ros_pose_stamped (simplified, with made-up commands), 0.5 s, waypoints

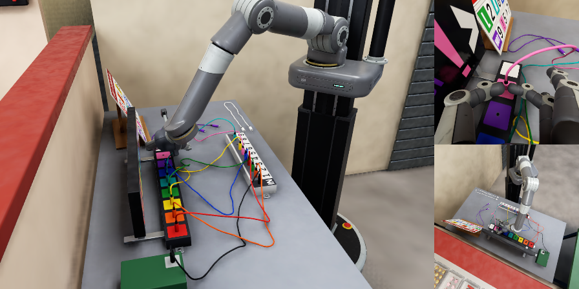R 480 -440 885, -43 -67 -61, -84 54 -1, 4, tips 0 -16 158, 30 90 178, 0 12 161, -30 91 178. Base. Camera 1370 366 1535, -74 -47 -48, -53 85 -1
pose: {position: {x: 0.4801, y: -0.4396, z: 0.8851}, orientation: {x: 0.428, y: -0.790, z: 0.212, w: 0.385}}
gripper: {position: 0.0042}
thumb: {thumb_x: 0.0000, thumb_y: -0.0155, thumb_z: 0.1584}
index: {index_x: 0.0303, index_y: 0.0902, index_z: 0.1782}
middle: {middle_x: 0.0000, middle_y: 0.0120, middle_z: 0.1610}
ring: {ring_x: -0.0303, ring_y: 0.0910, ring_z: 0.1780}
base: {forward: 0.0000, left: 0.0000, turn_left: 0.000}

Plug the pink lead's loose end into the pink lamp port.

pose: {position: {x: 0.4766, y: -0.4484, z: 0.8673}, orientation: {x: 0.419, y: -0.795, z: 0.229, w: 0.375}}
gripper: {position: 0.0000}
thumb: {thumb_x: 0.0000, thumb_y: -0.0065, thumb_z: 0.1524}
index: {index_x: 0.0303, index_y: 0.0935, index_z: 0.1769}
middle: {middle_x: 0.0000, middle_y: -0.0030, middle_z: 0.1520}
ring: {ring_x: -0.0303, ring_y: 0.0935, ring_z: 0.1769}
base: {forward: 0.0004, left: -0.0001, turn_left: 0.000}
